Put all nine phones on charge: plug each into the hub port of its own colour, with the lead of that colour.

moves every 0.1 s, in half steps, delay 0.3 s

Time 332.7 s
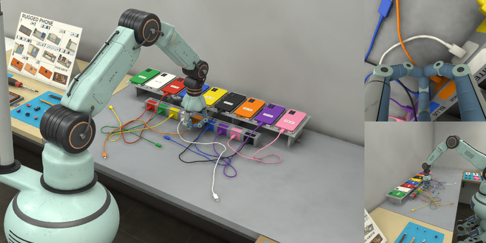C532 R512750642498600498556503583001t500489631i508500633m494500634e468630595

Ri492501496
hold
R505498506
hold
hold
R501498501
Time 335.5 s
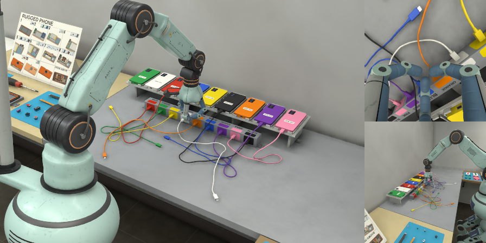C532 R508737639498600499529502596014t500485632i513508632m487507632e464622590

R453504478500430500500
R458538481500430500500
R468556483500432500500
R478556488501436499500
R486544491501452499500
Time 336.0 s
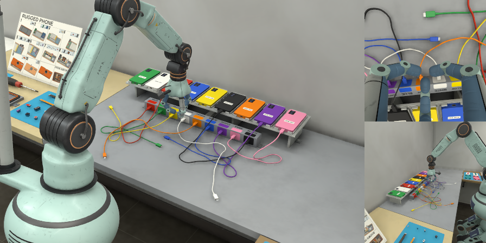C532 R496731632500600499463501593016t500484632i513509632m486508632e454611583

R493526495500472500500
R497512497500486500500
hold
hold
hold
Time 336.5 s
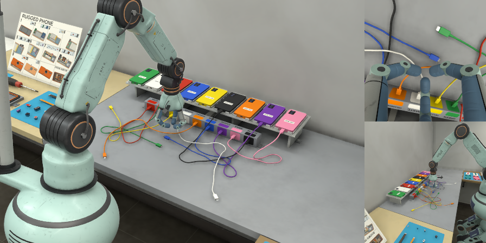C532 R492742630501600500427501568016t500484632i513509632m486508632e455613586

R506502489
R514508476
R517520468
R516532467500500503500
R504544483
R490546507
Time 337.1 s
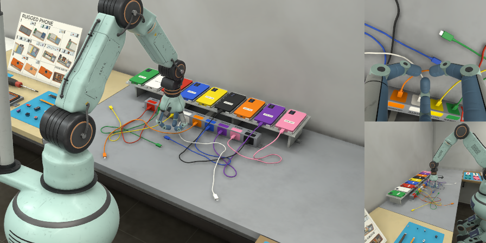C532 R493743627501600500426501568016t500484632i513509632m486508632e456613585

R481530518
R479512519
R485512511
R494520503
R500516500
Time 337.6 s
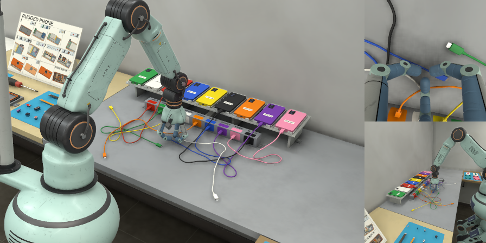C532 R493753625500600500426500568016t500484632i513509632m486508632e460618589

hold
Rt500498502i496497500m504498500
hold
Ri496497500m504498500
Ri496497500m504498500
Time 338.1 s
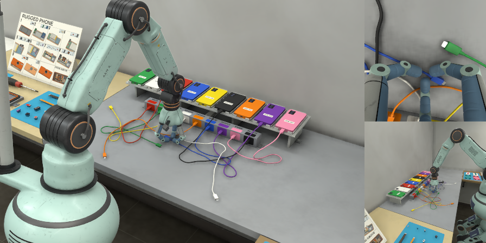C532 R491755626500600500426500568016t500485631i513509632m486508632e460620590

Ri496497500m504498500
Ri496498500m504498500
Ri499500500m504498500
Rt500500501i498499498m502499498
Rt500502500i494497496m505498496
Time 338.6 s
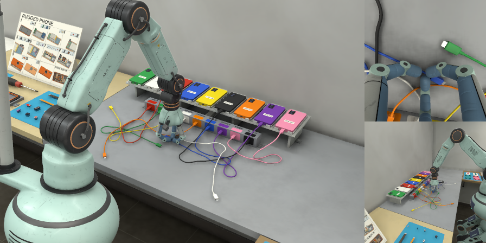C532 R491755626500600500426500568008t500484631i508504633m491505632e460620590

hold
Rt500502500
hold
R500500503
R500494503
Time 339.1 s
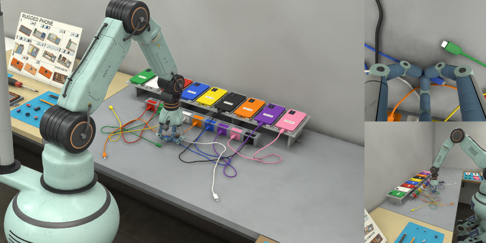C532 R491755626500600500426500568006t500485630i507504632m492504632e460620590

R500488500m505498497
R500480500t500502500
R500476500
R500472500
R500476500t500501500i494498497m506499497
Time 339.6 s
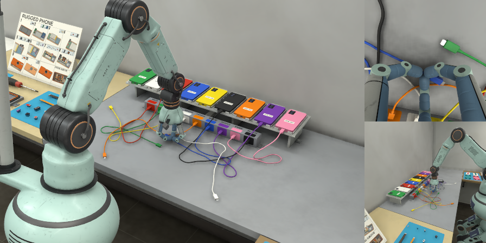C532 R491754627500600500426500568004t500486631i507502632m492503632e460619590

R500488500
hold
Rt500501500m506498497
hold
R500494503500502500500
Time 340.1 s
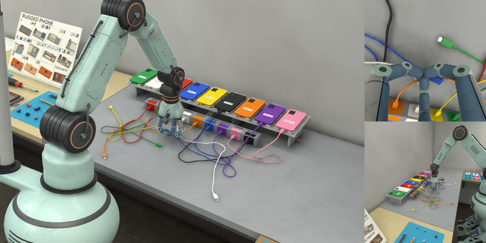C532 R491748627500600500426500568003t500487631i507502633m492502632e458616587

R500482506499510501500t500501499i493499496m507499496
R501462513499524501500
R501440518496540501500
R502428526494554503500t500501500
R503430535494564503500
R504446548493570501500
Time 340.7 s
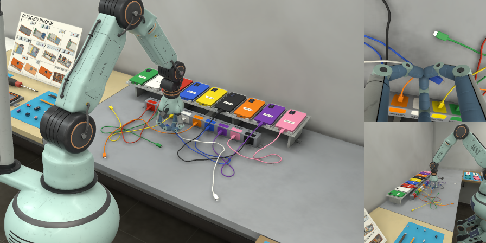C532 R491742628499600499436500577002t500488630i507501633m492502633e456614586

R503466562492570500500
R504488575492570500500
R505510577492572500500
R511526571493572498500
R520532563493568498500
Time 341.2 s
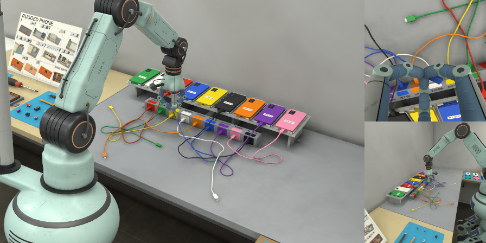C532 R492727641496600494493505600002t500489631i507501633m492502633e453613586

R522528550493556498500
R519518532496538498500
R512508516499522499500
hold
hold
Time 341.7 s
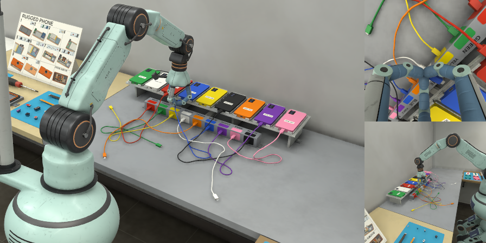C532 R496734658492599490550513586002t500489631i507501633m492502633e459628600

R500500500
hold
R501498504
R507496513500502500500
R508496514
R507500510500502500500
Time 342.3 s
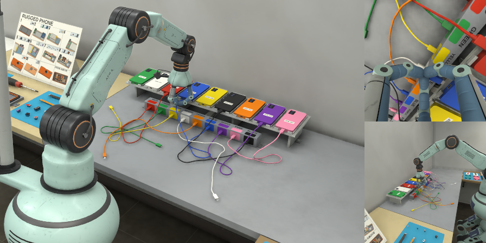C532 R497734659492599490556512582002t500489631i507501633m492502633e460631601

R507504505
R506504503
R504502504
R503500506i493499496
R503498506
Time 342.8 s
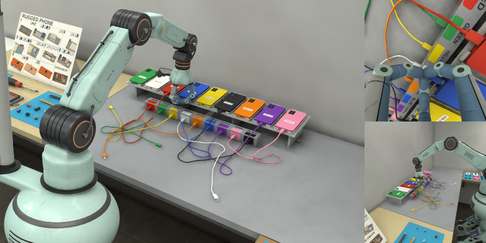C532 R499734662492599490557513581002t500489631i507501633m492502633e461633602

R504498507
R504500507
hold
hold
hold
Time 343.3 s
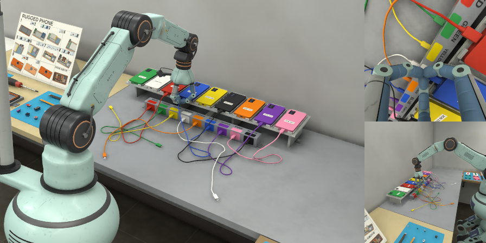C532 R499734663492599490557513581002t500489631i507501633m492501633e462635603

R503500503
R505498506
R507498507
R507498507
Rt500502499
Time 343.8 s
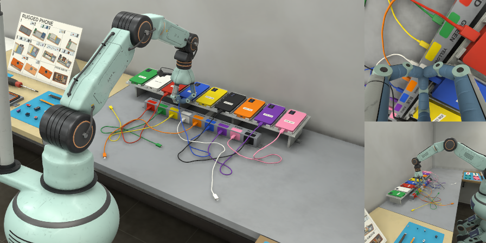C532 R500734664492599490557513581002t500488631i507500633m492501632e462635603

Rm507501497
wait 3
R501498501
R499498499t500503499i493499497m506500497
Rt500502499i496501497m503501497
R501500499t500500501i502504499m498504499
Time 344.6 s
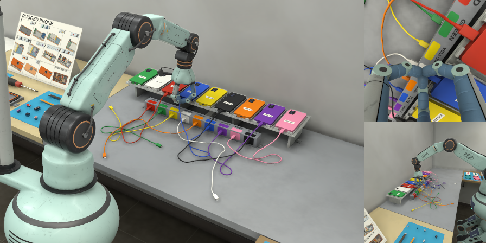C532 R500734664492599490557513581003t500487632i507499633m493499633e462636604

Rt500498501i506507499m495506499
Ri506507500m495506500
Rt500497501i505507500m496506500
Rt500499501i503506501m498505501
Rm500502500
